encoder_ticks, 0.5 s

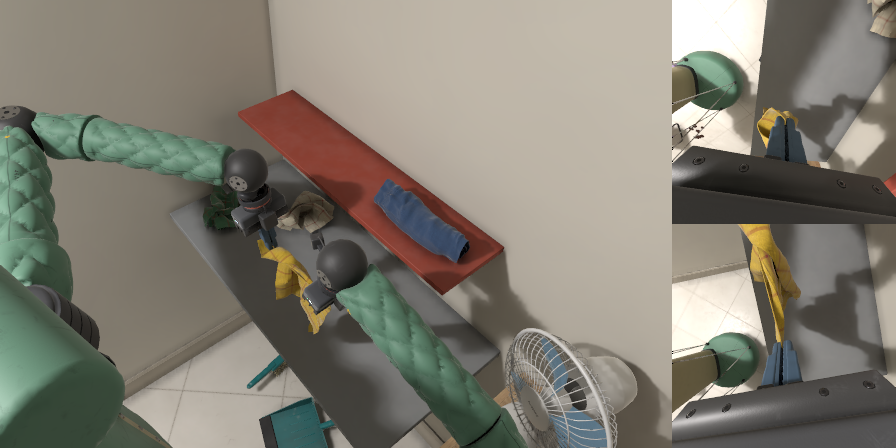R joints 67 15 -71 121 -110 93 3, 549 192 283, 6 33 -94, 99 6 9, 2. L joints 104 85 -106 135 90 -79 -37, 533 398 283, 10 -12 -99, 99 6 9, 2. Torso joints 750. Base. Camera 208 -330 1164, 39 57 -72, 82 -57 0
2814,2219,1244,3420,792,3106,2082,2,3235,3011,846,3584,3070,1149,1627,2,750,0,0,2048

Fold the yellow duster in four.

2807,2216,1268,3432,849,3115,2110,0,3255,3007,850,3593,3117,1081,1639,0,753,0,0,2048
